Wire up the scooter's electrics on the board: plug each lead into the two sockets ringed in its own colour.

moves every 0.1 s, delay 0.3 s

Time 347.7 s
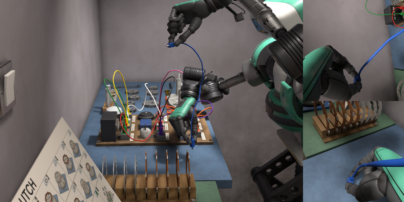C517 R526628574528592473421506440000t515536624i516558625m506544563r490542556l478541551e554617678 L513548560448572454566500425001t515464624i516441625m506455566r490458558l478460553e576542489

R518460537499487501500 L524524525512495487500t501494498i501506498e496497505
R518466544499487501500 L522524528513495487500e494498507
R519472549499487501500 L521524530513495488500t501495499i501505499e492499507
R518478551499487501500 L520524530513495488500
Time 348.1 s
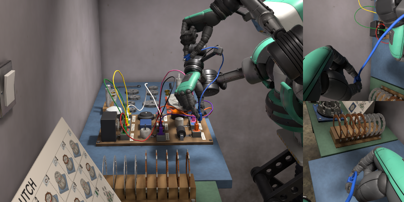C517 R533607583530593477434503425000t515536624i516558625m506544563r490542556l478541551e552610680 L526559568466587465572500431001t515465624i516441625m506455566r490458558l478460553e575542489

R519482553500488500500 L521522531513495489500t500495499
R519487554500488500500 L520522531514495489500
R518490555500488500500 L520521531514495489500
R516494556499488500500 L518521531514495489500
